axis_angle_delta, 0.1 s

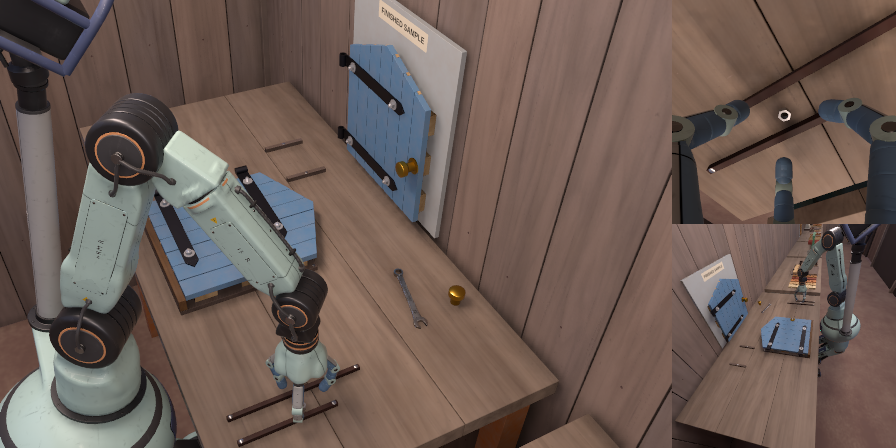R 256 -187 40, 0 1 -100, 50 -87 -1, 70, tips 0 -43 145, 37 21 145, -37 21 145. Base. Camera -31 -861 1070, 35 68 -65, 89 -45 2

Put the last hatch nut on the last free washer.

position: -0.2 0.0 0.0; rotation: -0.12 0.99 -0.02 0.6; thumb: 0.0 0.0 0.0; index: -0.1 0.0 0.0; middle: 0.0 0.0 0.0
base: 0.0 0.0 0.0
